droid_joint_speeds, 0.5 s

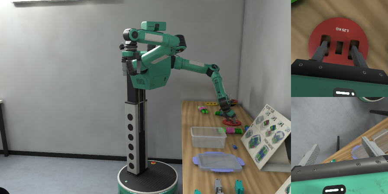R joints 114 -6 76 108 -118 -97 -107, 348 -584 514, 0 0 -100, 0 100 0, 110. L joints 77 35 -117 83 53 -71 -51, 644 332 16, 23 44 -87, 89 -46 0, 62. Torso joints 762. Base. Camera 1258 -1626 692, -60 77 -23, 79 61 -2

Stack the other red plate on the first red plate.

[0.00, 0.00, 0.00, 0.00, 0.00, 0.00, 0.00, 0.00, -0.01, 0.00, 0.00, -0.01, 0.00, 0.01, -0.01, 0.69, 0.000, 0.000, 0.000, 0.000]
